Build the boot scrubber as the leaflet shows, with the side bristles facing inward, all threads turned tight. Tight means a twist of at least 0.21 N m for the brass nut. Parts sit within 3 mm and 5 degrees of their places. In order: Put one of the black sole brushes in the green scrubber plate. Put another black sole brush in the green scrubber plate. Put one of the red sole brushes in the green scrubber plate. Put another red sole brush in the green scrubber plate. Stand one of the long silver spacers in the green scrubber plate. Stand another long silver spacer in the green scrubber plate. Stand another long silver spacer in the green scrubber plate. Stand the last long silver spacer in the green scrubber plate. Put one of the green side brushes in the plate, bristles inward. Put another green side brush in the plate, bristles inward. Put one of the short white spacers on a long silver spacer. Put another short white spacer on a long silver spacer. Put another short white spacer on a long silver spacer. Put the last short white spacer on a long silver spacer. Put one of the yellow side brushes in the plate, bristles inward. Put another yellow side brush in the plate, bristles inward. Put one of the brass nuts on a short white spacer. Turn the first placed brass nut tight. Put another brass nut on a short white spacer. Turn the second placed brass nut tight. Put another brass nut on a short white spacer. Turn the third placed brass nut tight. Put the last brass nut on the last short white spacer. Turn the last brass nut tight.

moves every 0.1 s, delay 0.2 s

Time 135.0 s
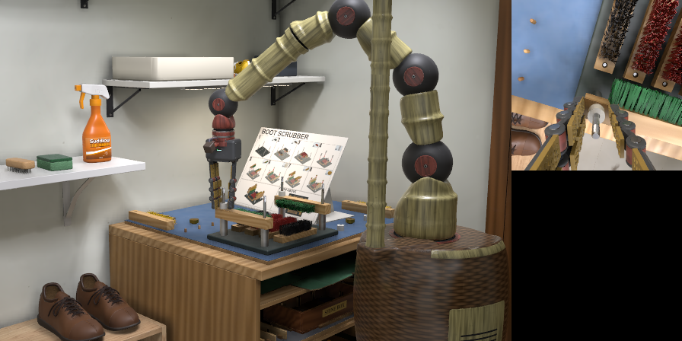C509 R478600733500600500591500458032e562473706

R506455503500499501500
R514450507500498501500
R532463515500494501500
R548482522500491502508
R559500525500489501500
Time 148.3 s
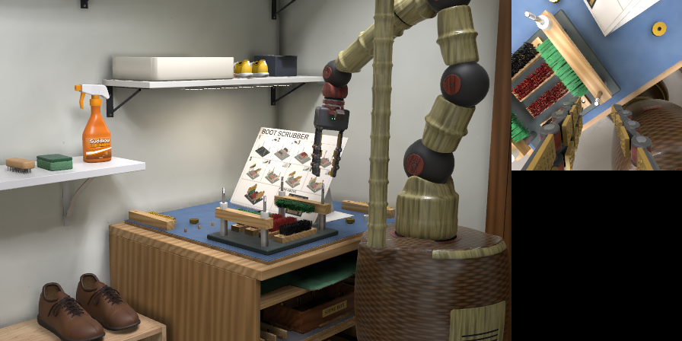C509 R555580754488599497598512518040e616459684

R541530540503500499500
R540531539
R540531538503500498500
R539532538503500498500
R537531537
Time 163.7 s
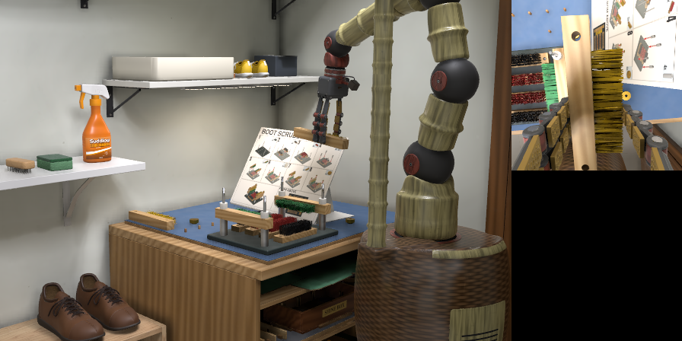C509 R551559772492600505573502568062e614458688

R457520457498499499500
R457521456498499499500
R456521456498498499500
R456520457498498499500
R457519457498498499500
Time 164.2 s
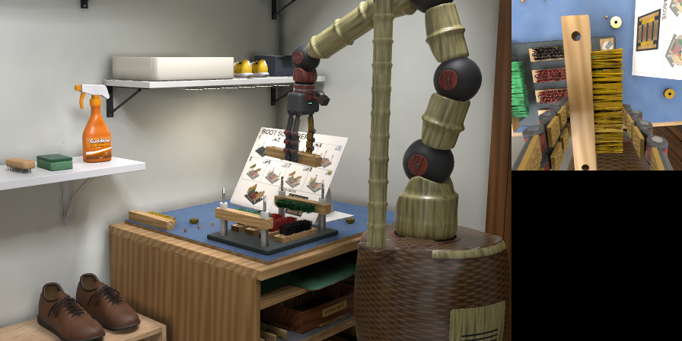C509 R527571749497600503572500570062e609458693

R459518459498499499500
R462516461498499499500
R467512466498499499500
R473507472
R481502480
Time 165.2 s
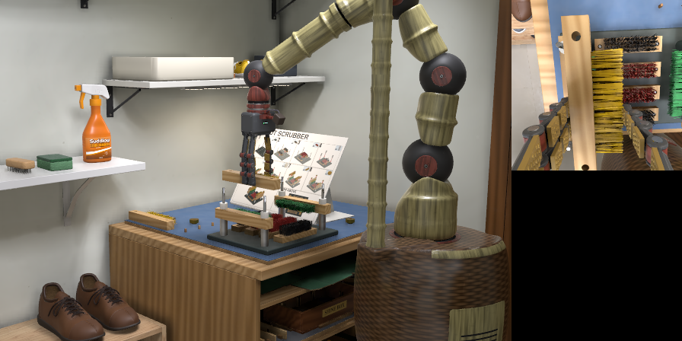C509 R502580725500600500570500571062e590461697

hold
hold
R503498499
hold
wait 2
R496499493
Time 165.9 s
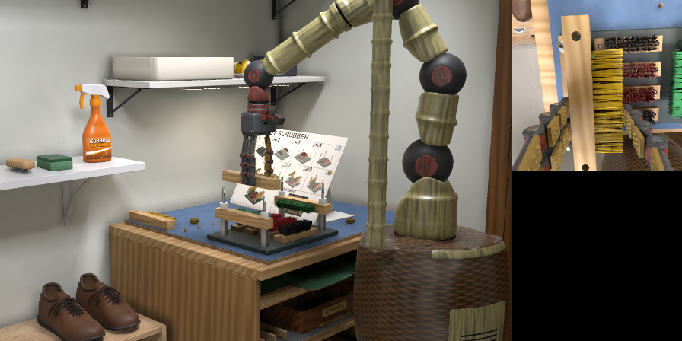C509 R503580725500600500570500571062e591461697

R491500487
R488502484499499500500
R490504486
R495506492
R499506496
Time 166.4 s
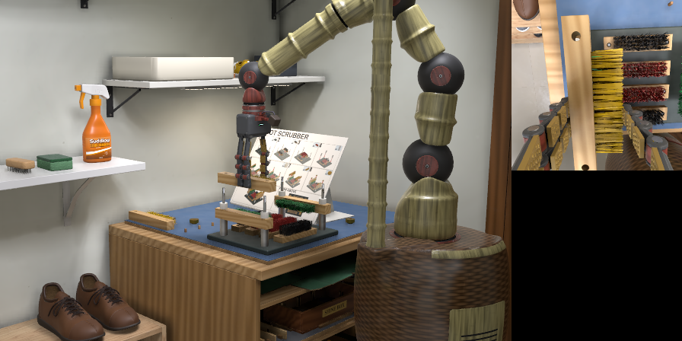C509 R498582720501600499570500572062e587462697

R502507499
R501507499
R501507499
R501507499
R502507500
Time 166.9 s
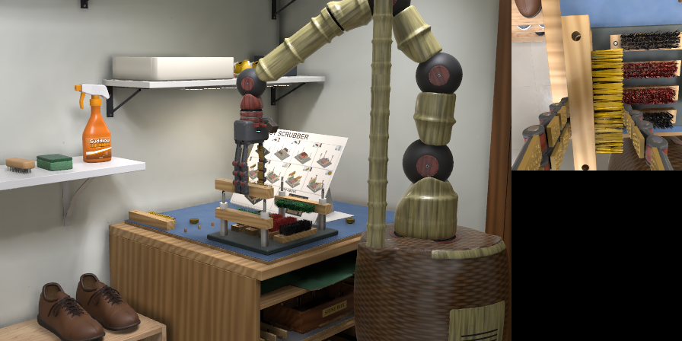C509 R497586719500600499570500572062e584463697

R502506500
hold
hold
hold
R501498499
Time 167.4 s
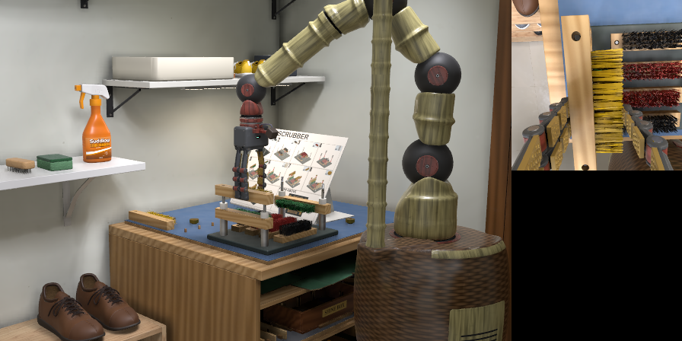C509 R498589720500600499570500572062e583464698

hold
R501502499
R502509500
R502514499
R501513500
R502508499
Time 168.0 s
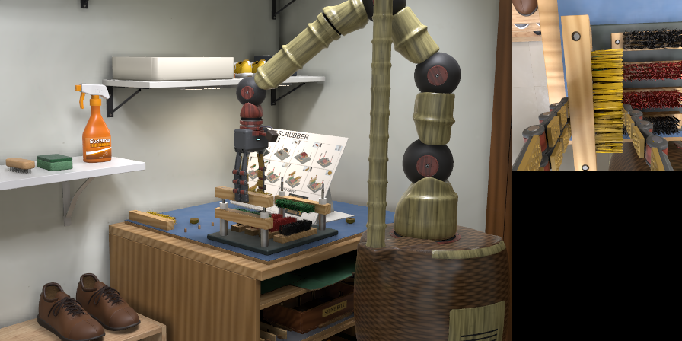C509 R497593720500600499570500572062e581465698

R502503499
hold
hold
R501498499
hold
hold
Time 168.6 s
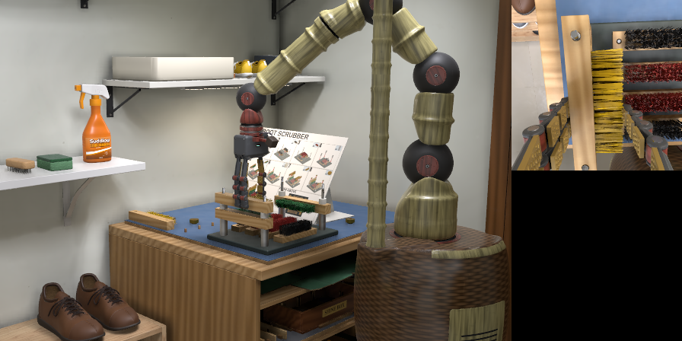C509 R497595719500600499570501572062e580465698

hold
R502498500500500500511
hold
hold
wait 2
R501499499
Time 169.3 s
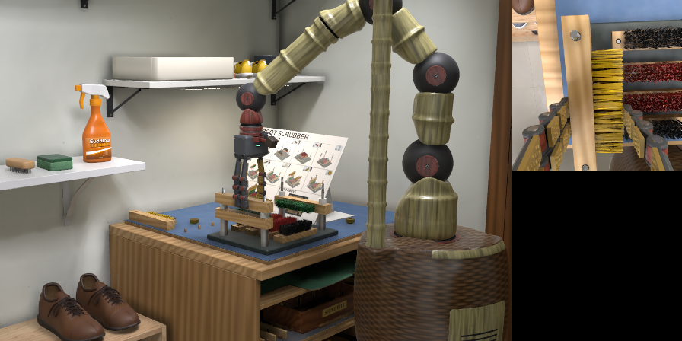C509 R498595720501600499570500571066e580465698

hold
hold
hold
hold
R502486500
R500474501500498500500
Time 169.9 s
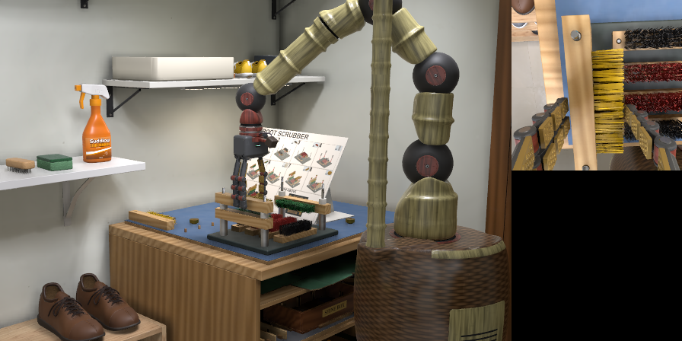C509 R497595719501600499570500572073e580465698

R488470508501489500500
R476476516501478500500
R464485522501470500500
R461492524501468501508
R461496524501467501500
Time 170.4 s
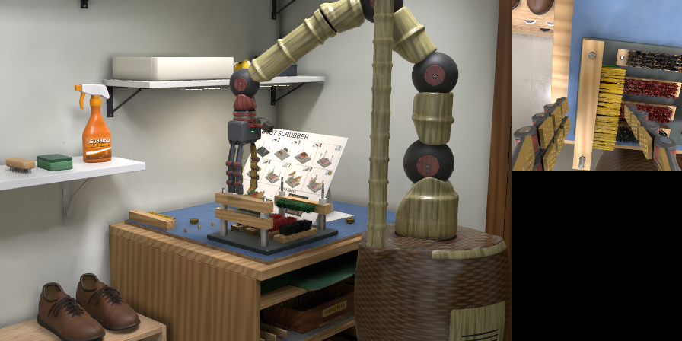C509 R489584725501600500549500587073e577465700

R462496524501467502500
R462497523501466502500
R463499524502466502500
R465503525503465502500
R467506526504465502500
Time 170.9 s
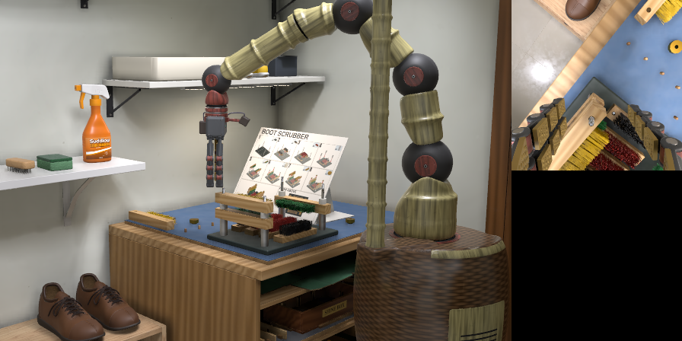C509 R469584737499600501493499600082e561472707

R471510525505464502500
R474514525506463502500
R476517525507463502500
R478519525508464501500
R478520525509464501500
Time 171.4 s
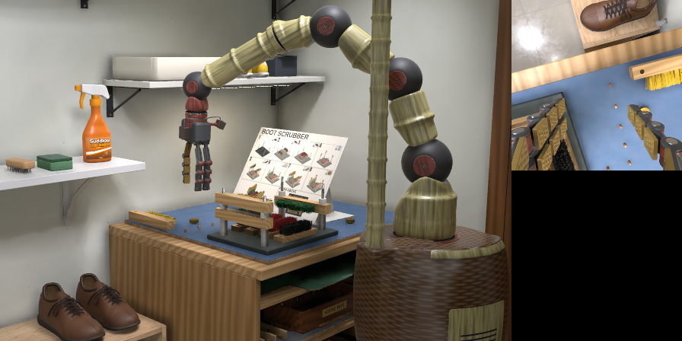C509 R453590751494600507435491576081e549480713

R479521525510463500500
R479521525509463499500
R478519525509463497500
R478519526508464496500
R478519526508464495500
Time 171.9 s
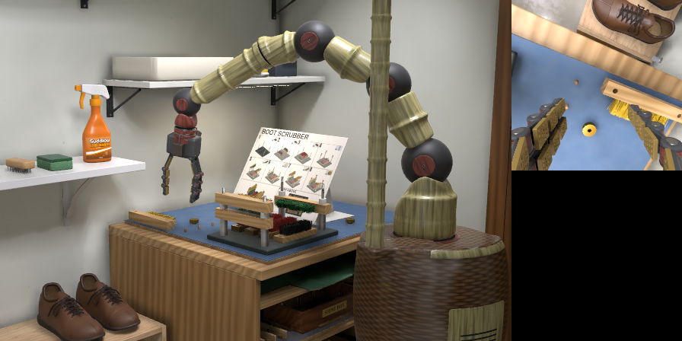C509 R442601764489598515403486520081e539490718

R478520527506464494500
R476519526505465493500
R476516525502467493500
R477511524500469493500
R480503521497473495500
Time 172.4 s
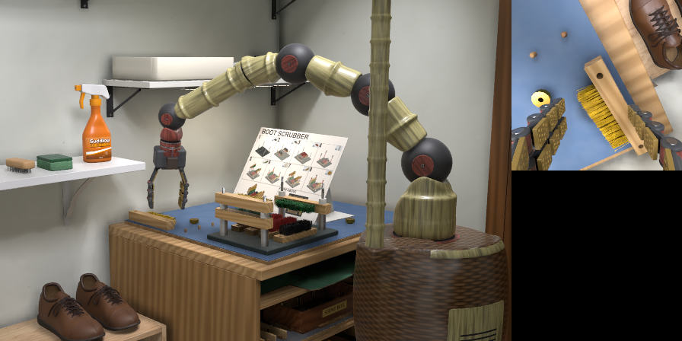C509 R429612777491598517409499459081e527507726

R484499516495478496500
R488498510496485498500
R493500506497491499500
R497500502498496500500
hold
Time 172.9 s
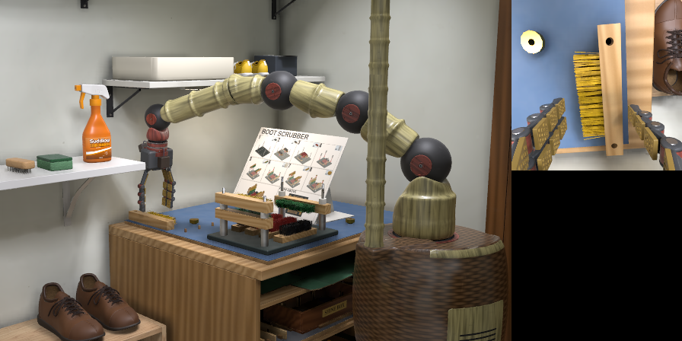C509 R421614785493599508428501431081e520523734

hold
hold
hold
hold
R500505498
R499511497501500501500
